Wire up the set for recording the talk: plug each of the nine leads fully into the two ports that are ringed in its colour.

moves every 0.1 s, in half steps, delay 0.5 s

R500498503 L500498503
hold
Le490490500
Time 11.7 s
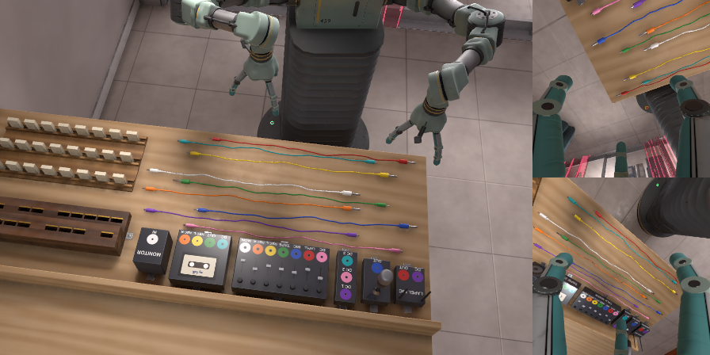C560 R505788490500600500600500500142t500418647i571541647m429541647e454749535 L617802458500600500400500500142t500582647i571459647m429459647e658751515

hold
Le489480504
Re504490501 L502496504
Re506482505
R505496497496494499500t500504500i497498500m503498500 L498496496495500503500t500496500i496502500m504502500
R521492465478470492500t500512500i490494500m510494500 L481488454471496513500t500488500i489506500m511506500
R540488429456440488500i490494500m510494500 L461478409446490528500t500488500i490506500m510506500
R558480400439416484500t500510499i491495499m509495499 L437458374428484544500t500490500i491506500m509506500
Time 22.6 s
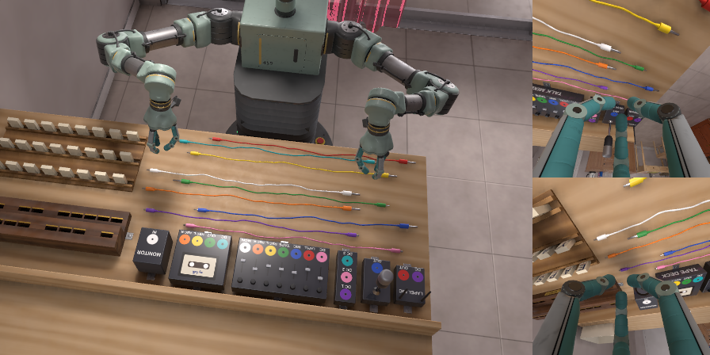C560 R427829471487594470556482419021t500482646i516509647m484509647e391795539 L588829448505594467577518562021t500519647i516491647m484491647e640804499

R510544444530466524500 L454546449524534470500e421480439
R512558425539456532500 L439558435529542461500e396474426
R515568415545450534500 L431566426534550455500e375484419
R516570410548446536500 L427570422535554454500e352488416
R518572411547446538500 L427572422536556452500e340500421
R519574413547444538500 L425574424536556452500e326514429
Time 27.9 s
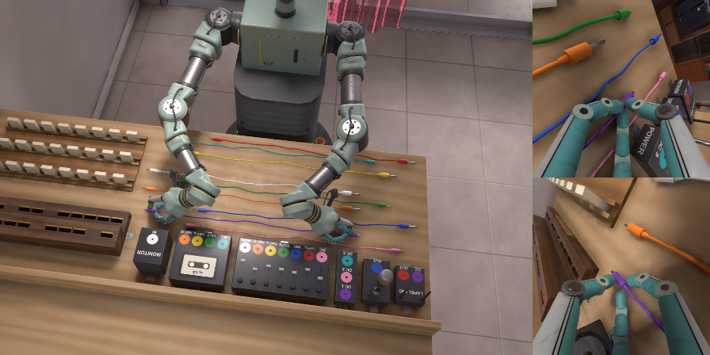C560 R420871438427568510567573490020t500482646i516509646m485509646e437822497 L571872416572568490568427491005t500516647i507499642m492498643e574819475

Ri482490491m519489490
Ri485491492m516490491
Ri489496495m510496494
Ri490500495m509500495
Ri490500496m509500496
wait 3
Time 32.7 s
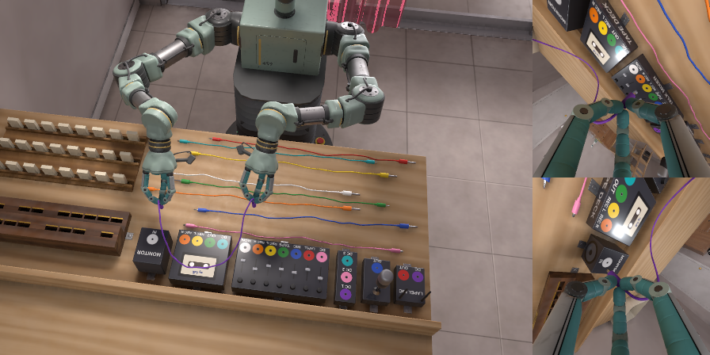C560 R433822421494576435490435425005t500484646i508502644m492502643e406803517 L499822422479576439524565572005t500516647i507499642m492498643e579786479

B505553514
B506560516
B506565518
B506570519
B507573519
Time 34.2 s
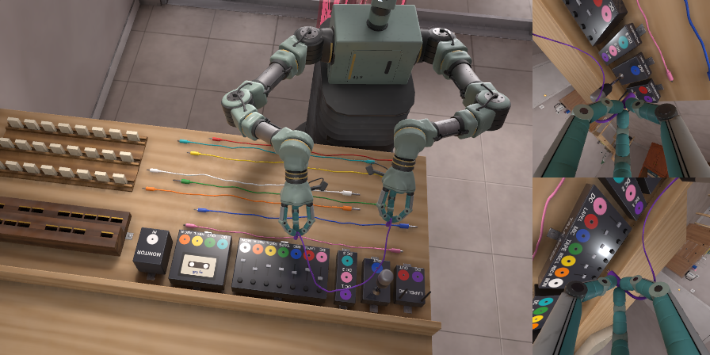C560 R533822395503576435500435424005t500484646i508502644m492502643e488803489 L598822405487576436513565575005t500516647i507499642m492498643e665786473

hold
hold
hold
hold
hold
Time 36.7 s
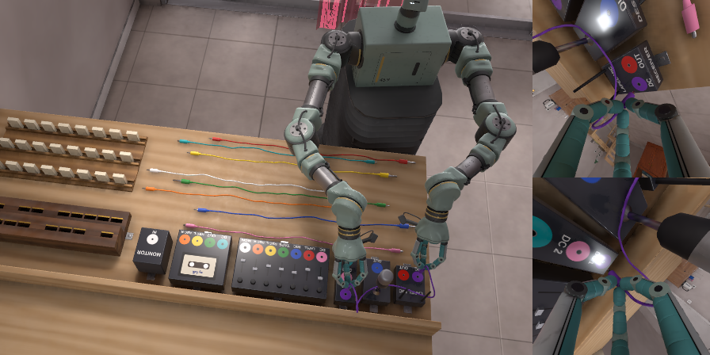C560 R566849367505576435503435424005t500484646i508502644m492502643e535816470 L621849380490576436511565575005t500516647i507499642m492498643e677807468

hold
R503506505498500499500 L502508504497500500500
R505516507496500499500 L501518506494498501500
R502520507 L502524504
R502518504 L503518503
R500510500 L503510500
R500506500 L506504499
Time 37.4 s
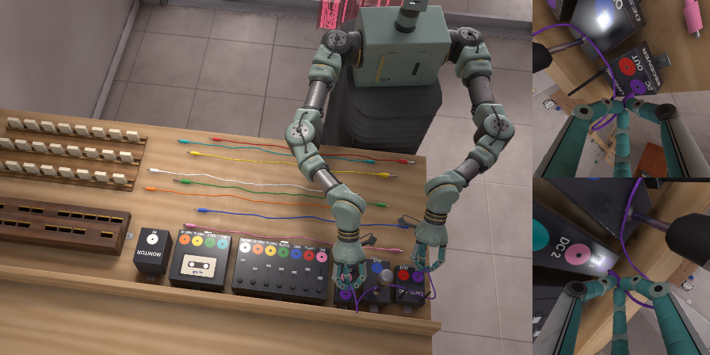C560 R566851366505576435503434424005t500484646i508502644m492502643e536817470 L621851379490576436511565575005t500516647i507499642m492498643e676809468

R500506503 L504506501
R502508507 L502510507
R504508508 L502510507
hold
L502506504
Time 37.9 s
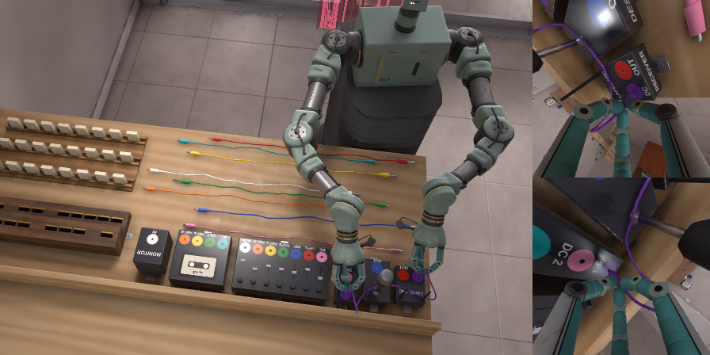C560 R566855367505574433502433426005t500484646i508502644m492502643e535820471 L621855379490574434510567574005t500516647i507499642m492498643e677811468

hold
Rm509497495
hold
R502508504 L503508503
R502512504 L502512504
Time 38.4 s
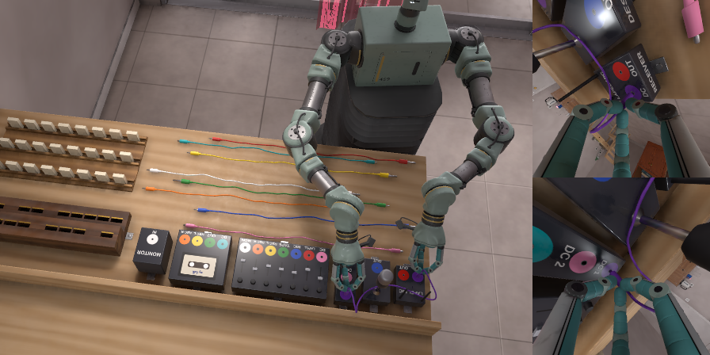C560 R566855367506574433502433426005t500484646i507503644m492503643e534821471 L621855380490574434510567573005t500516647i507498643m492497643e677812468

R501518506 L503518505
R501522506 L503522505
R501526506 L503526505
R502530504 L502530504
R502530504 L502530504i490505494m509505495
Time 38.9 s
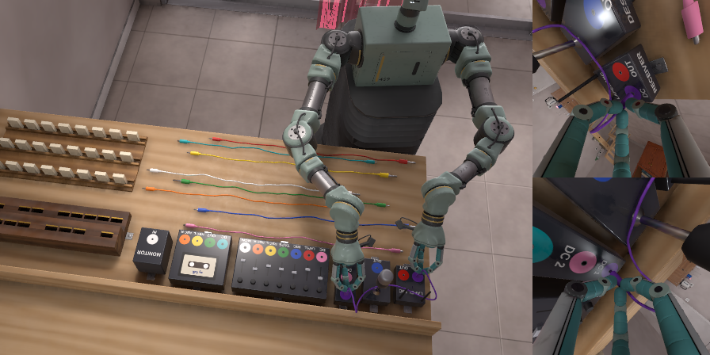C560 R566856367506574433502433426005t500484646i507503644m492503643e534821471 L621856380490574434510567573005t500516647i507497643m492497643e677812468

hold
Ri490494494m509492494
hold
Rm508491494 Lm508507495
hold
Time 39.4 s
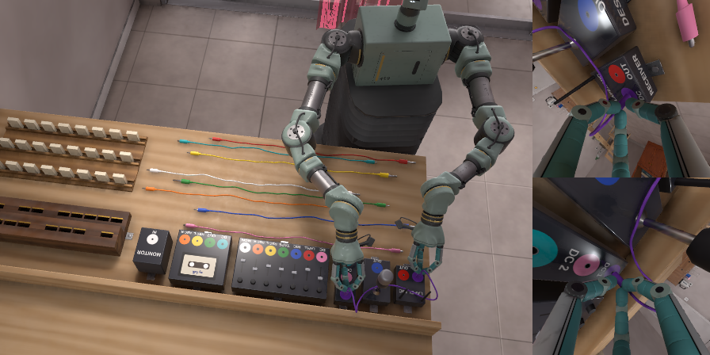C560 R566857368506573432502432427007t500484646i508506644m492506644e533822471 L621858381490574433510568573007t500516647i508495644m493495644e678813468

R499524502
R499526502
R499528504
R499530504
R497532503
R497532503
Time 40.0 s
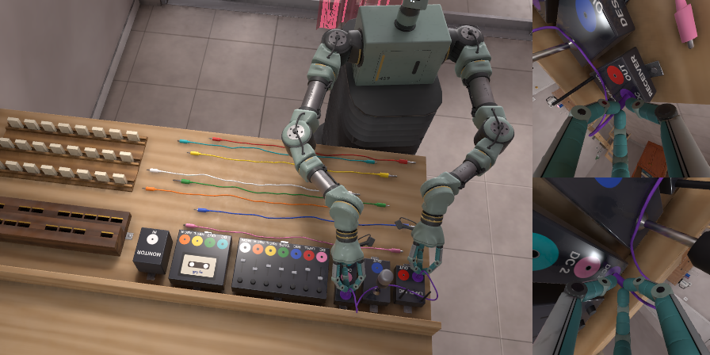C560 R566857368506573432502432427009t500484647i508507645m493508644e533823471 L621858381490573433510568573008t500516647i508494644m493494644e678814468

hold
hold
hold
R497532503
R497536503
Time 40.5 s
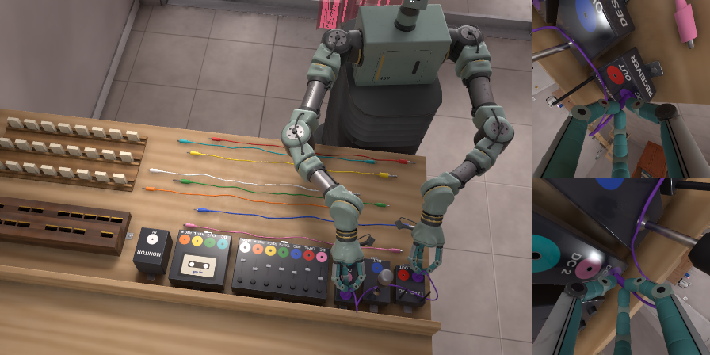C560 R566858368506572431502431427010t500484647i509508645m493509644e533823472 L621858381490573433510568573008t500516647i508494644m493494644e678814468

R497538503
R497538503
R497538503
hold
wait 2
R497538503
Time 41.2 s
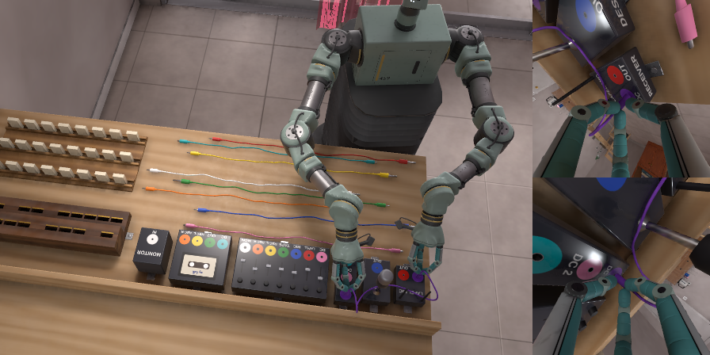C560 R566858369506572431502431428011t500484647i510510646m493509644e532824472 L621858381490573433510568573008t500516647i508494644m493494644e678814468

R496540505
R496542505
R496542505
Rt500492504
Rt500487506
R500514500t500482508
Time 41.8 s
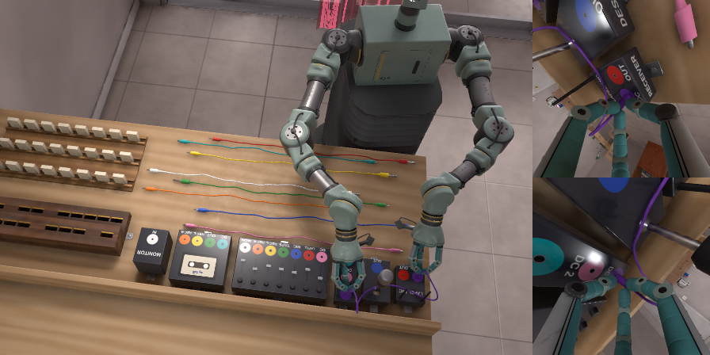C560 R566858369506572431502431428012t500484647i510511646m493510643e532824472 L621858381490573433510568573008t500516647i508494644m493493644e678814468

Rt500477509
Rt500473509
Rt500470508
R500500500500500500500t500469507 L500500500500500500500
R500502500t500469506
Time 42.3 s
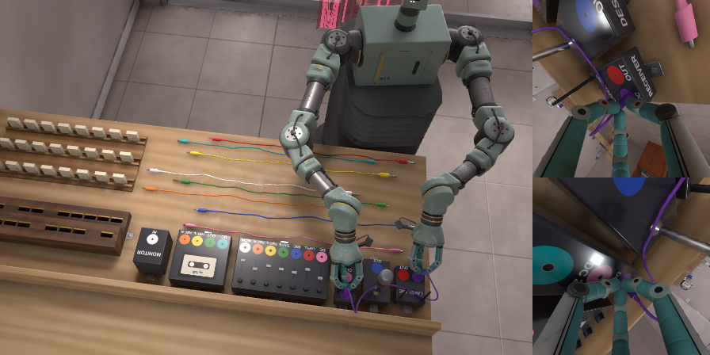C560 R566862370506574433502432426000t500490644i506504644m495501641e532825472 L621858381490573433510568573007t500516647i508494644m493494644e678814468

hold
Rt500475504 L502502501
Rt500482504
Rt500497501i499502500m497505503
R499510504505502504500t500501499i511507503m488511506
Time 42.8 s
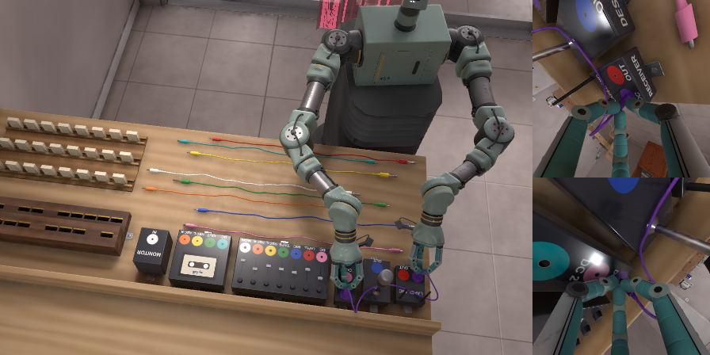C560 R566860369506573432502432427002t500484647i506503643m495499640e532825472 L621858380490573433510568573007t500516647i508495644m493494644e678814468

R497500503509504508500i511507503m488510506
R497490500509504508500t500497501m491507504
R498482499t500496502i504502501
R500480500503502503500t500497502
R501480498
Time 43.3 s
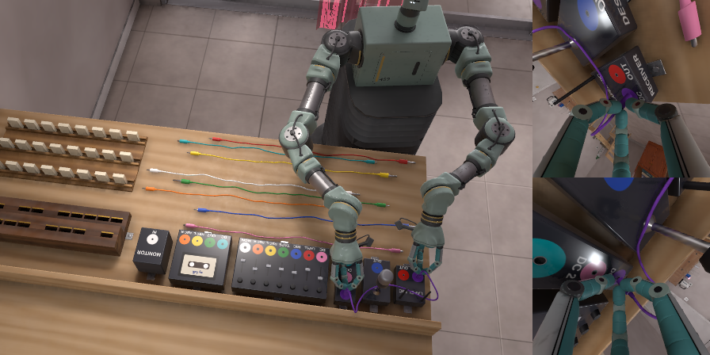C560 R566860369506573432502432427005t500482646i507504644m494501642e532824472 L621858380490573432510568572006t500516647i508497643m493496643e679814468

R503484497
R502490494t500501500
R502494494
R502496494
hold
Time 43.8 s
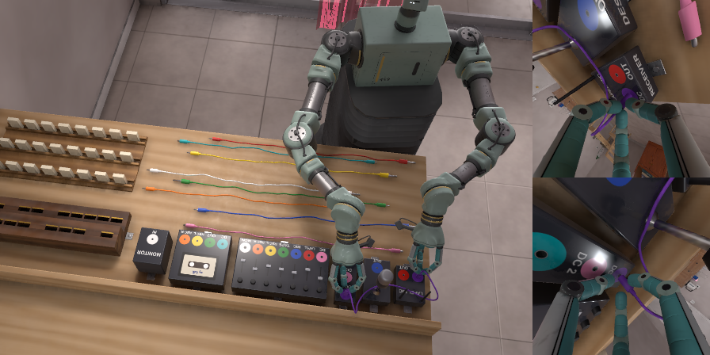C560 R565859369502576435503435424023t500480647i517509646m483509647e534822471 L621858380490573432510568572006t500516647i508497643m493497643e679814468

hold
hold
hold
hold
hold
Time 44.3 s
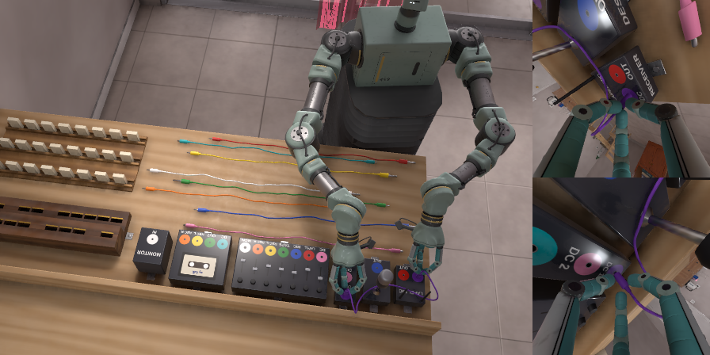C560 R565858367502576435503435424023t500481647i517509646m483509647e536821470 L621858380490573432510568572006t500516647i508497643m493497643e679814468

R503498503
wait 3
Ri487493498m513493498
Ri480489488m520489488
Ri480489487m520489487
Ri480490486m520490486
Ri478494486m522494486
Ri477497486m523497486
hold
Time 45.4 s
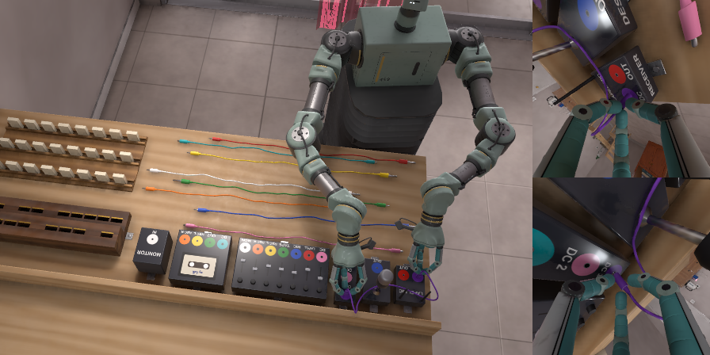C560 R565858367502576435503435424020t500481647i515508646m485508647e537821470 L621858380490573432510568572006t500516647i508497643m493497643e679814468

hold
hold
R502502501500500500500
R501504498
R502510501
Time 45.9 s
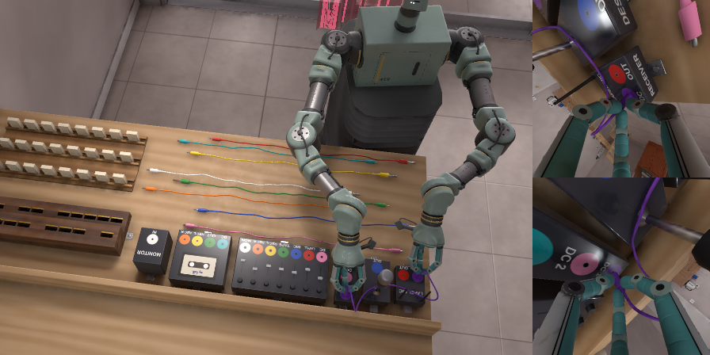C560 R565857367502576435503435424011t500481647i510501643m489502643e537821470 L621858380490573432510568572006t500516647i508497643m493497643e679814468

R500518503500500500500
R501524506
R501530506
R499534504
R499540504i483495490
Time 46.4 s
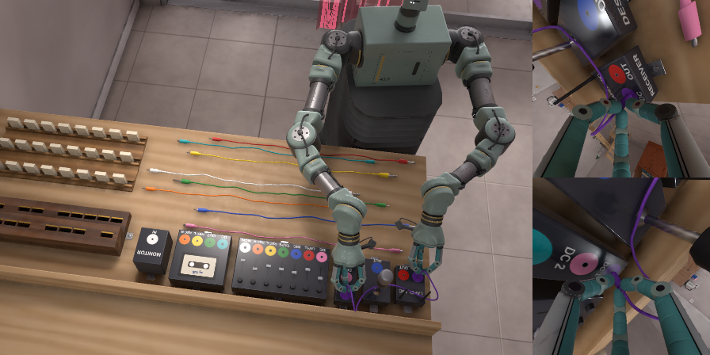C560 R565857367502576435503435424009t500481647i508502642m491503643e537821470 L621858380490573432510568572006t500516647i508497643m493496643e679814468

R499544504i483495490m518495490
R499548504
R497548503
hold
hold
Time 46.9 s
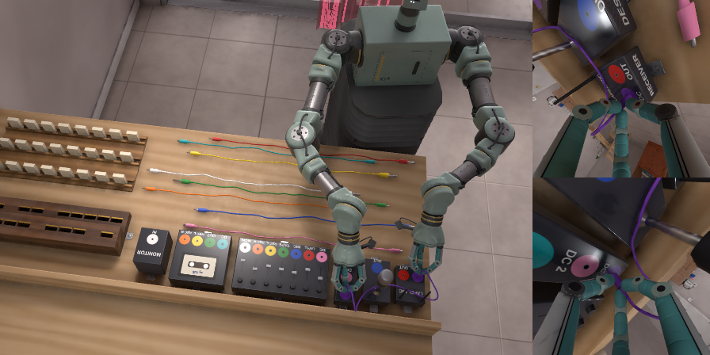C560 R566857367503575434502434425009t500481647i508504642m491504643e536822470 L621858380490573432510568572006t500516647i508496643m493496643e679814468

hold
R497516500t500501499i505500503m496498502 L502502501504500498500t500503500i510493504m490493504
R497500500i511501505m492500504 L500500503t500504500i512492504m488492504
R499492502t500501500i511501506m491500504 L501490508505500497500i513491504m486491504
R499484504i510499504m492498503 L502476517i506497501m494497501
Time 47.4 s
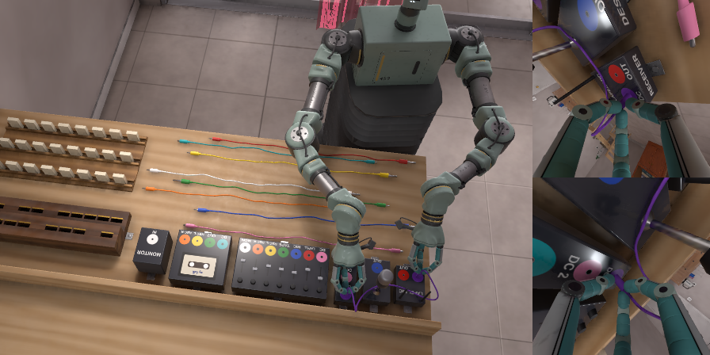C560 R566860367503574433502433426014t500481647i508509642m491510643e536823470 L621857380489573432510568572006t500516647i508497643m493496643e679814468

R499466520t500497502i502499501m498499501 L505452532i501500500m500500499
R498452534i498499499m501499500 L510438544503504497500i498502500
R492436548503494505500t500499500m503500499 L518440554512514489500i498501500m502501500
R483428556510486510500i497500499m502500499 L527456558522526479500
R465440559521472522500 L533478558531538468500
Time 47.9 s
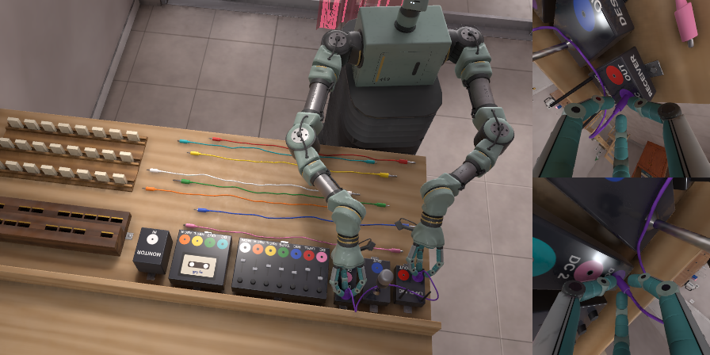C560 R566860367502576435503435424022t500483646i518510648m483510647e537823470 L621858380490575434510567574026t500519647i519489647m481489647e678814468

R451460558530458532500 L538494554536544462500
R439482556537450540500 L537504553537548461500
R437490555540446543500 L538508551540548460500
R435492555540444543500 L538510551540548460500
R436492556543444542500 L538510551540548460500
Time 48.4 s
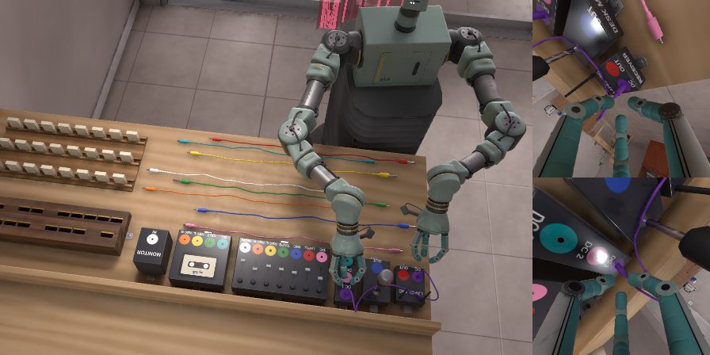C560 R564851374503578437507437423022t500481647i517509647m484509647e531819472 L624849389491579440521561577024t500520647i517490647m483490647e684807469

R436492556542444544500 L538510551538548459500
R437494555542444544500 L538510551538548459500
R437494555542444544500 L537510550538548459500
R437494555542444544500 L535510552538548459500
R438494558542446544500 L535510552538548459500
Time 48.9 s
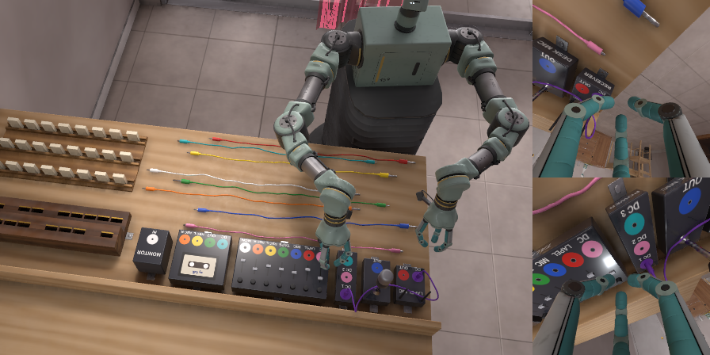C560 R552848385498591458547464420022t500481647i516509647m484509647e527812473 L631851399499593463558531576024t500520647i517490647m483490647e684802469

R438494558542446544500 L537512553538548459500
R438494558540446543500 L537512553538546459500
R439496556540446543500 L537512553538546459500
R442496556538446541500 L534510551537544461500
R446496551537450540500 L532510546533540465500
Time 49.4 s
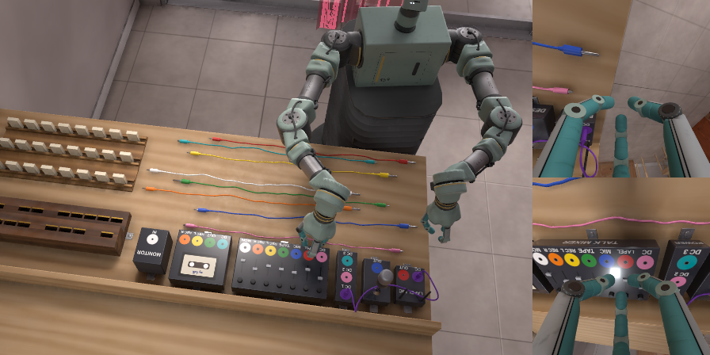C560 R539848396482597482580503440022t500481647i516509647m484509647e529807473 L639853409517597485583494555024t500520647i517490647m483490647e679801469

R456496544530458532500e480490512 L525508539527534470500
R465494536525468526500e487488507 L522506530520526478500
R478494524e493486505 L515502520513516484500
R490496515508490509500
hold
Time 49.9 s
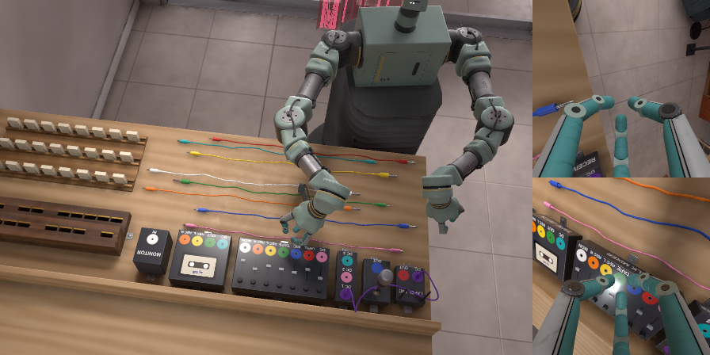C560 R527847406462592496589536473022t500481647i516509647m484509647e527806474 L646856418539592499589462525024t500520647i517490647m483490647e673800469

hold
hold
hold
L502498504 B499496495
B498484483
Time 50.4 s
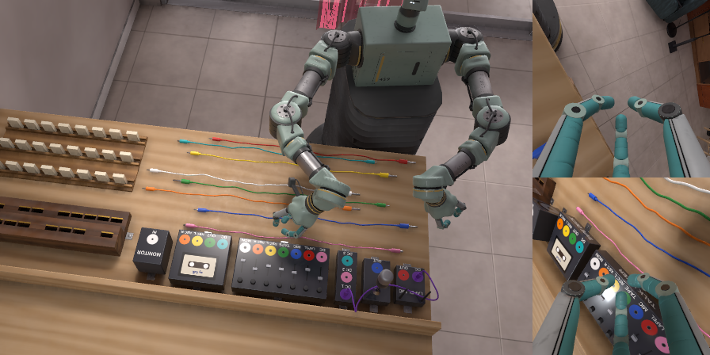C560 R520847412447585500585553499022t500481647i516509647m484509647e523803476 L650857423553585503585447504024t500520647i517490647m483490647e672800469

B495469466
B492457453
B491453448
B492458455
R509492502500500500500 B495472470
L518500500500500503500
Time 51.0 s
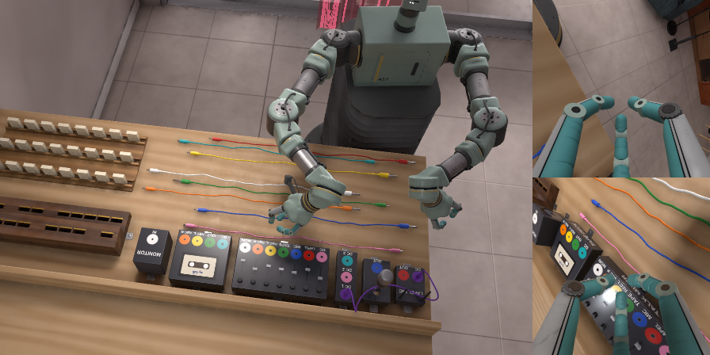C560 R514846415446584502584554498022t500481647i516510647m484509647e519803479 L644857423553585501585447501024t500520647i517490647m483490647e668800468

hold
hold
hold
hold
hold
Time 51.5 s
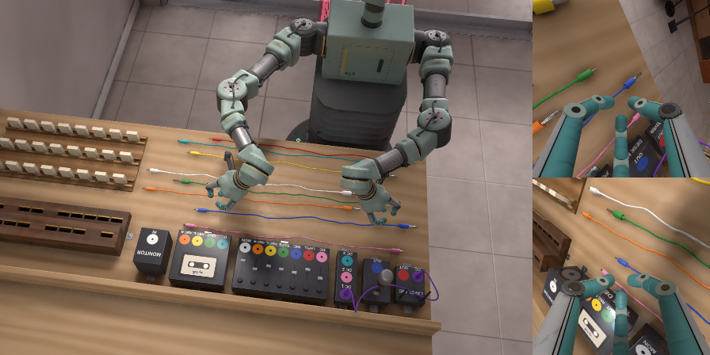C560 R471848436449585509584552486022t500481647i516509647m484509647e487803499 L601857426554584494583445489024t500520647i517490647m483490647e632800466

hold
hold
hold
hold
hold
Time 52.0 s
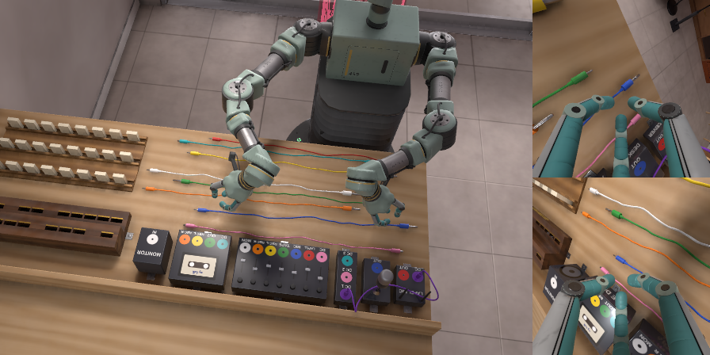C560 R474847436448585510584553486022t500481647i516510647m484509647e487803498 L604857425553585494584447489024t500520647i517490647m483490647e633800466

hold
R503518505
R503538505 L503496503
R503554505 L503494503
R501554506497500500500 L500494503499502502500
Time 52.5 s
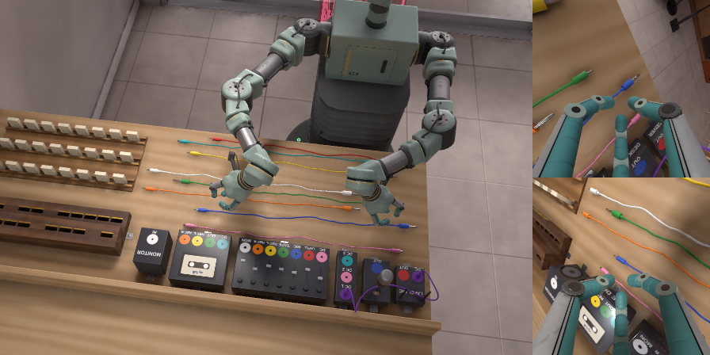C560 R474847435448585510584553486022t500481647i516510647m484509647e487803498 L604857425553585494584447489024t500520647i517490647m483490647e633800466

R503538505
R503518505
hold
R503496503500500500500
hold
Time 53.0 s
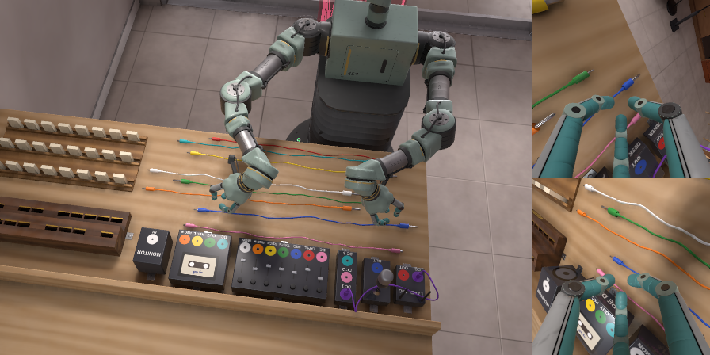C560 R474853436448585510584553486022t500481647i516510647m484509647e486806499 L604857425553585494584447489024t500520647i517490647m483490647e632800466

hold
hold
R491508505501498511500 L513510500499498489500
R477522507502494523500 L524524499498496477500e465516505
R461538510505490535500 L538540497496494463500e450526508
R453546511506488541500 L543546494496492461500
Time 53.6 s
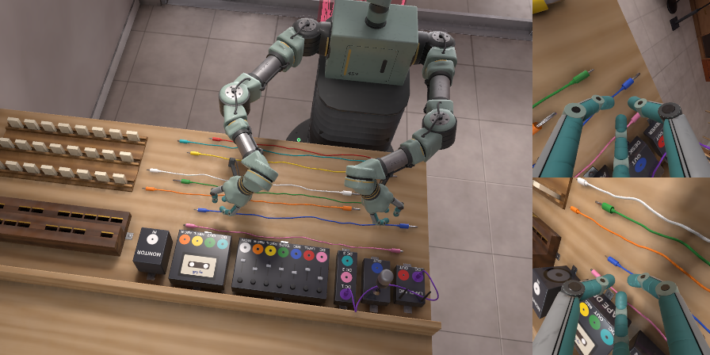C560 R474857436448585509584553485022t500481647i516510647m484509647e485809499 L603857425552585493584447489024t500520647i517490647m483490647e633800466

R456550510505490535500 L542550496495494465500
R464550509503492525500 L538550497497496475500
R474544507500494516500 L530546501
R482538506 L522538502
R491530505 L514530501
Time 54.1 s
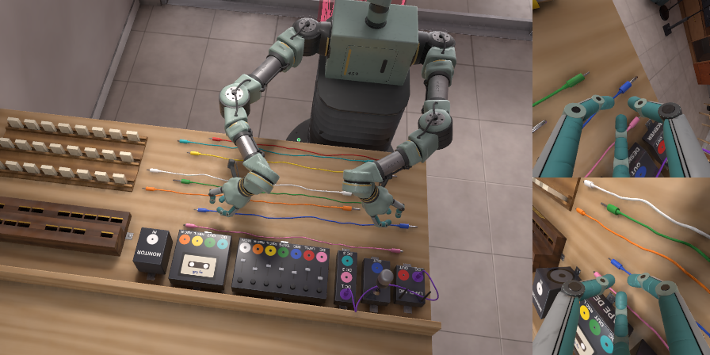C560 R471859437441580509579560488022t500481647i516509647m484509647e485812499 L606860425560580493579440490024t500520647i517490647m483490647e630801467

R496522505 L510522503
hold
L505506504
hold
R502502501
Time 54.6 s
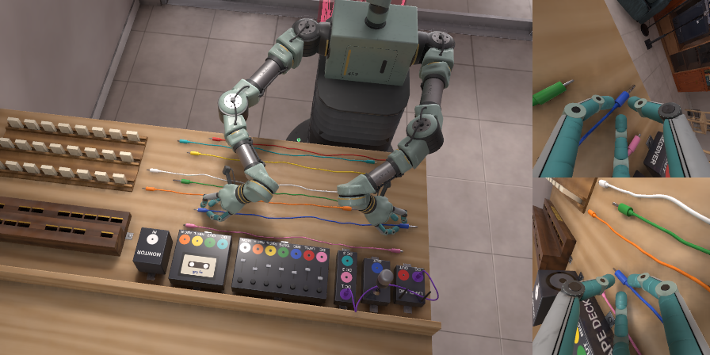C560 R462869438427568507568573493022t500481647i516509647m484509647e484820501 L613869423573568494568427494024t500520647i517490647m483490647e625808467

Ri501503501m500502501
Rm500503501 Li501497501m499497501
Ri501504501 Li483508493m517508493
Li482509492m518509492
Ri501505501m499504501
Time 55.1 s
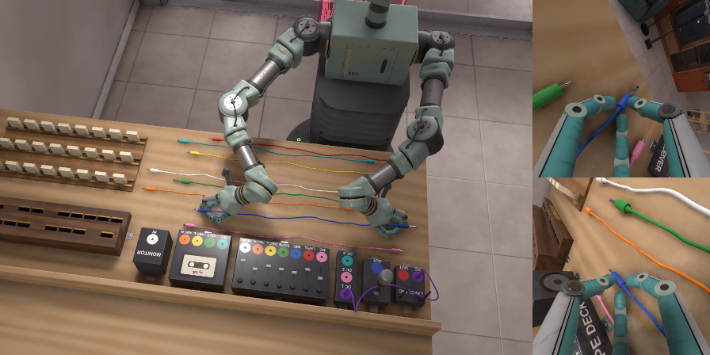C560 R462872438427568506568573493020t500481647i515507646m484508646e484822501 L614872423573568493568427494022t500520647i516492646m483492646e626810467

Li490503495m510503495
Ri500506501m499505501 Li490500496m509500496
hold
Ri500506501m498505501
Ri501506501m498505501 L502498501
Ri501507501m498506502
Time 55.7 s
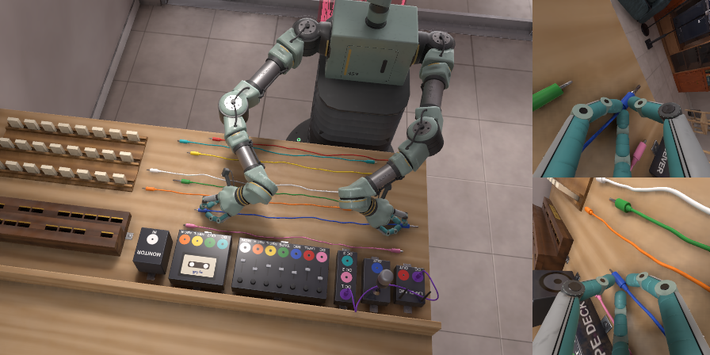C560 R462872438427568506568573493020t500481647i516507646m485507646e484822501 L614872423573568494568427494009t500520647i508499643m492499643e626811467

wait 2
Rt500504500i491496501m510494500
Ri482491492m518490490
Rt500503500i484492492m517491490
Ri488495493
Ri490499495m510499495
